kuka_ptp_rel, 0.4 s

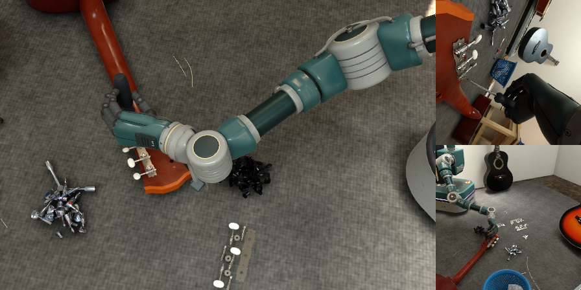R joints 34 35 -28 56 144 69 -167, 587 -575 147, -31 -91 -26, 95 -31 -3, 18, tips 4 28 123, 21 61 125, 3 63 126, -13 64 123, -28 60 109. Torso joints 9. Camera 823 -87 1004, -34 -33 -88, -80 60 8

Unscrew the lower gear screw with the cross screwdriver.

PTP_REL {A1 14.02, A2 -8.96, A3 -0.32, A4 -25.74, A5 -4.31, A6 3.36, A7 4.65}
GRIP(3.2)
